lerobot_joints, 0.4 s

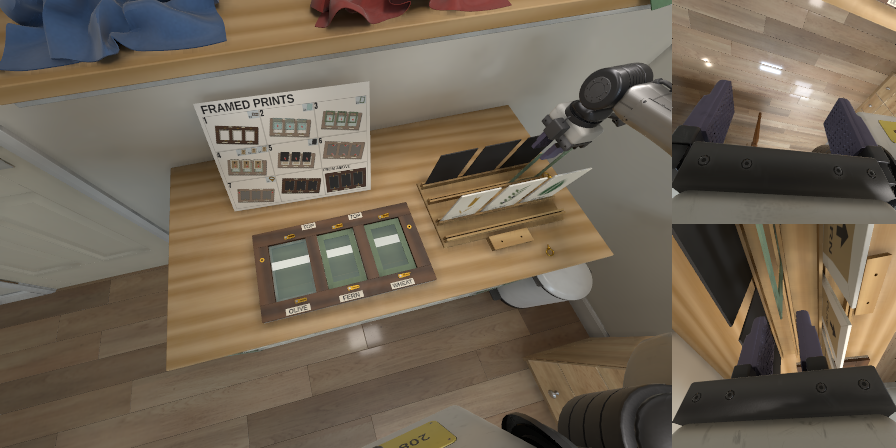R joints 75 80 -84 74 90 -81 -90, 447 -663 1006, 0 0 -100, -99 11 0, 26. L joints 35 131 -11 139 134 -84 29, 220 380 1282, 0 0 -100, 0 -100 0, 94. Torso joints 475. Base. Head -20 66. Camera 216 -20 1521, 38 -14 -91, -34 -94 0
{"right_j1.pos": 74.9, "right_j2.pos": 80.4, "right_j3.pos": -84.2, "right_j4.pos": 74.4, "right_j5.pos": 90.3, "right_j6.pos": -80.6, "right_j7.pos": -89.7, "right_grip.pos": 28, "left_j1.pos": 35.4, "left_j2.pos": 131.4, "left_j3.pos": -11.0, "left_j4.pos": 139.1, "left_j5.pos": 134.3, "left_j6.pos": -83.6, "left_j7.pos": 29.2, "left_grip.pos": 100, "t1.pos": 475.4, "forward.pos": 0.0, "left.pos": 0.0, "turn_left.pos": 0.0, "pan.pos": -19.9, "tilt.pos": 66.0}

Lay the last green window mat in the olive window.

{"right_j1.pos": 74.4, "right_j2.pos": 79.4, "right_j3.pos": -83.4, "right_j4.pos": 68.2, "right_j5.pos": 90.7, "right_j6.pos": -80.8, "right_j7.pos": -94.9, "right_grip.pos": 28, "left_j1.pos": 35.4, "left_j2.pos": 131.4, "left_j3.pos": -10.9, "left_j4.pos": 139.1, "left_j5.pos": 134.3, "left_j6.pos": -83.6, "left_j7.pos": 29.2, "left_grip.pos": 100, "t1.pos": 475.4, "forward.pos": 0.0, "left.pos": 0.0, "turn_left.pos": 0.0, "pan.pos": -19.9, "tilt.pos": 66.0}
